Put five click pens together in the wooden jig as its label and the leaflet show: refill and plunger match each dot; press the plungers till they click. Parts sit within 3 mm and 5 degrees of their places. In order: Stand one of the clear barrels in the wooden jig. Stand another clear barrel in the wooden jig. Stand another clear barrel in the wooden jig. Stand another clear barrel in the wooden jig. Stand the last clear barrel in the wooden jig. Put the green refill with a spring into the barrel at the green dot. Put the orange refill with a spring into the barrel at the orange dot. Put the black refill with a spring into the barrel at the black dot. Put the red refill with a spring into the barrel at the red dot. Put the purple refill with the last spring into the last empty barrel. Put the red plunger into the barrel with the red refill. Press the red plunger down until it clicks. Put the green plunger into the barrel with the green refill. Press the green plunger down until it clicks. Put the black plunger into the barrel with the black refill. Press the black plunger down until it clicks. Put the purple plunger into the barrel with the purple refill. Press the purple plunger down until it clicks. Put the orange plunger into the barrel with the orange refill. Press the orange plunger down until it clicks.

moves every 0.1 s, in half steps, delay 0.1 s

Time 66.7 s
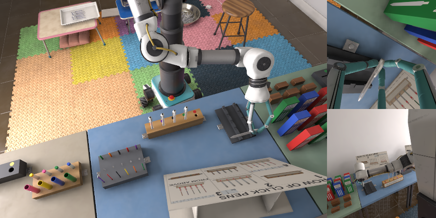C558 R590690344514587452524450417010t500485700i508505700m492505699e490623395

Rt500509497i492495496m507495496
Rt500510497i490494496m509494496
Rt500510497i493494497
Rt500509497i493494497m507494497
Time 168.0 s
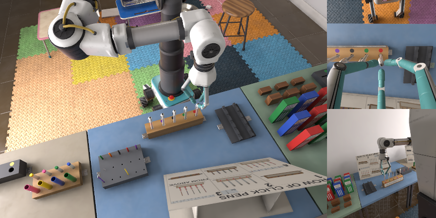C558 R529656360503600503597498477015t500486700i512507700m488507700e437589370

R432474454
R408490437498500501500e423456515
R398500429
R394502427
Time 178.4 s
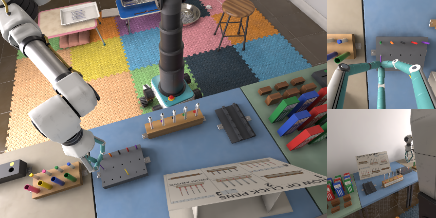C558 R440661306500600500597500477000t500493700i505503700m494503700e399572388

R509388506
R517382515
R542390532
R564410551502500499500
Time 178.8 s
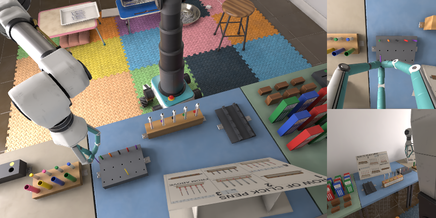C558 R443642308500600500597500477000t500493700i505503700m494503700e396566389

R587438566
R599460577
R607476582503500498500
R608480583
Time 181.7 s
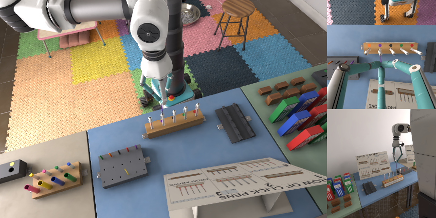C558 R496638350503600502597497477000t500493700i505503700m494503700e408572380

R501510502
hold
hold
hold
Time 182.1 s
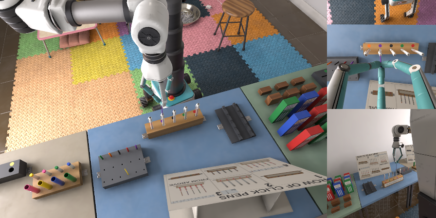C558 R496639350503600502597498477000t500493700i505503700m494503700e408573380

R501522504
R501546504
R499566506497500499500
R501570504
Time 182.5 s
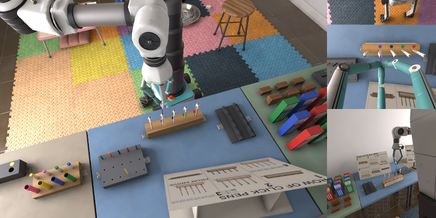C558 R496645350503600502597497477000t500493700i505503700m494503700e408575381

R501568504
R501564504
R499554503
R501546504i498499499m502498499
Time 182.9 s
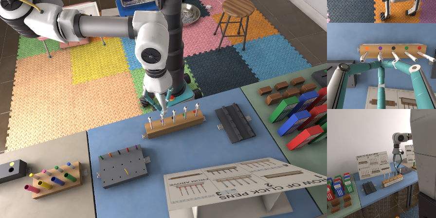C558 R495656350503600501597497477000t500493700i505503700m494503700e408579382

R501528502t500501500i499500500m501499500
Rt500499500i501500500m499500500
Rt500498500i501501500m499501500
Rt500498500i502501500m498501500
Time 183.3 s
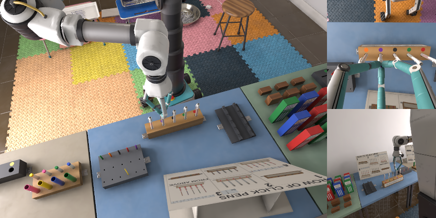C558 R495659350503600501597497477003t500491700i506503700m493504700e408580382

Rt500497500i502501500m498502500
Rt500494500i507504500m494503500
Rt500496499i505503499m496503499
hold
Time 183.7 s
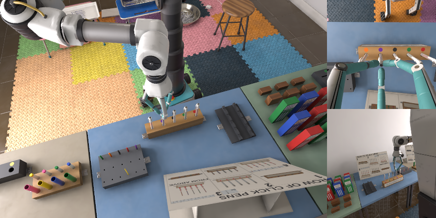C558 R495659350503600501597497477015t500486700i512506700m489506700e408580382

hold
hold
Rt500500501
hold
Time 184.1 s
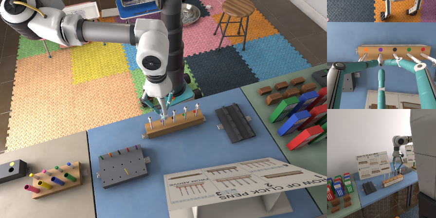C558 R495659350503600501597497477015t500486700i512507700m488507699e408580382

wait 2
R499476503
R494454499m499500500e487468499
R473448482e475456505
R443462464499500503500
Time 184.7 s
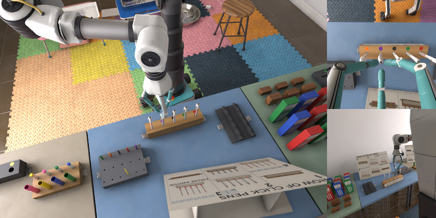C558 R495655350504600501597497477016t500486700i512507700m488507699e407579382

R418482445
R403494433499500503500
R398504429499500503500
R397512428499500506500
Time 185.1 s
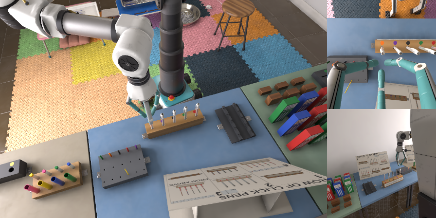C558 R479652339502600501597498477016t500486700i512507700m487507699e400572386

R408528437
R426544449
R443562464
R459574472
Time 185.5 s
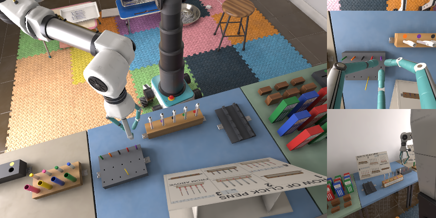C558 R465658329500600501597500477016t500486700i512507700m487507699e397571389

R469578480
R475574485
R483552490
hold
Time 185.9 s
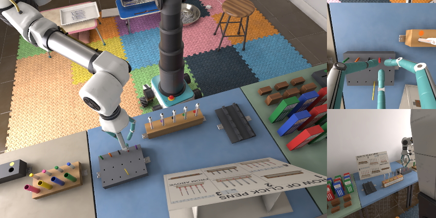C558 R461669326500600501597500477016t500486700i512507700m487507699e398574389

hold
hold
hold
R502516499
R502530496
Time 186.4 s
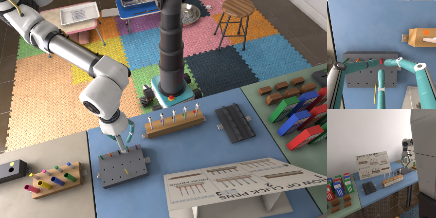C558 R460671325500600500597500477016t500486700i512507700m487507699e399575389

R504538495
R503536498
R503532501e503500498
R501528502
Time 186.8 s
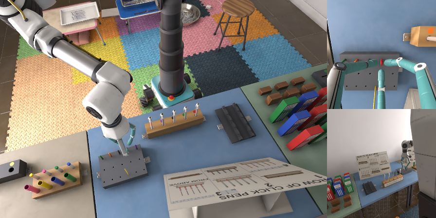C558 R461677324500600500597500477016t500486700i512507700m487507699e400578388

R501520502
hold
hold
Rt500504500i497499500m502499500
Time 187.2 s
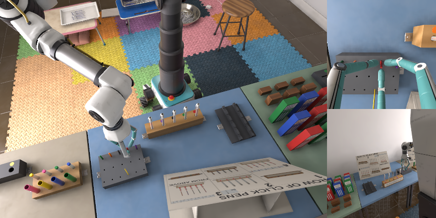C558 R461680324500600500597500477016t500486700i512507700m487507699e401578387

R499500503t500506500i495498500m504498500
Rt500506500i496497500m504498500
Rt500506500i496497500m504498500
Rt500506500i496497500m504498500
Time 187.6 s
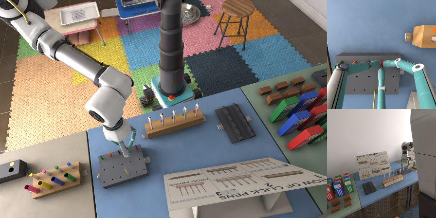C558 R461680324500600500597500477005t500492700i508504700m491505699e401578388

Ri495498500m504497500
Rt500504498i496498498m504497498
hold
hold
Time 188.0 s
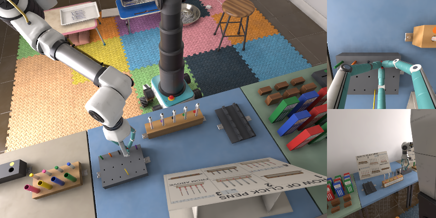C558 R461680324500600500597500477002t500495700i506504700m492505700e401578388

hold
hold
R501478502
R501450502
R501414502
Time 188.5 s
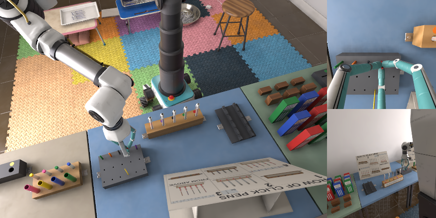C558 R461678324500600500597500477002t500495699i506504699m492505699e400577388

R503392505
R517376510
R535378519
R565402535
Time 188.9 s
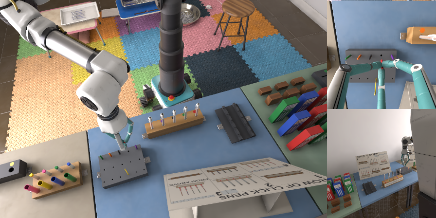C558 R462660324500600500597500477002t500495699i506504699m492505699e397571389

R593432547
R616462559e539506466
R624476560e549510459
R628484565
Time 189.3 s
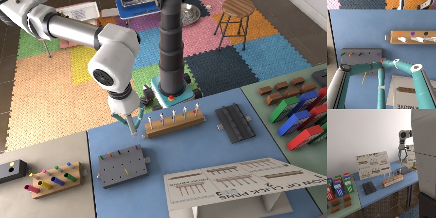C558 R477649332500600500597500477002t500495699i506504699m492505699e403572384

R628488565
R628488565t500502499i496499498m504499498
R629488564
R628488565
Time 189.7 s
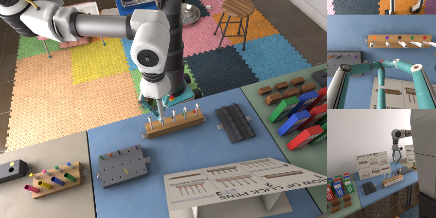C558 R498646342500600500597500477002t500495699i506504699m492505699e415577376

R625488562
R613492558
R601498552e579510470
R588506546e571508476
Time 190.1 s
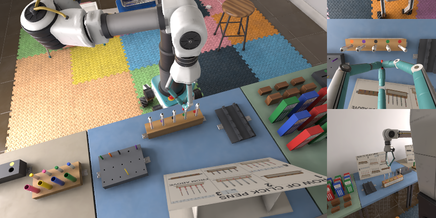C558 R519644352500600500597500477002t500495699i506504699m492506699e431582370

R576510540
R551510528
hold
hold
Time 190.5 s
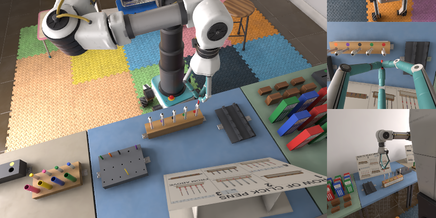C558 R530645358500600500597500477002t500495699i506504699m492506699e440584367

hold
R501502502i496498499m504497499
hold
hold
